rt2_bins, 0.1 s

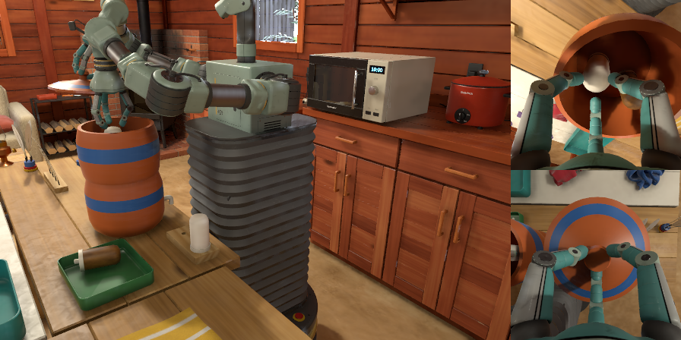R 476 -295 428, 54 2 -84, -39 -88 -27, 28, tips 0 -21 145, 21 13 146, -17 11 145. L 476 -39 313, 0 -8 -100, -87 49 -4, 41, tips 0 28 147, 24 -14 147, -25 -15 146. Base. Camera 794 1104 579, -55 -76 -35, -81 59 0

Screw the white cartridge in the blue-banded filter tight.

0 128 128 128 128 128 128 232 128 128 128 128 128 128 128 128 128 128 128 120 128 128 128 190 128 126 128 125 130 128 130 130 128 128 128 128
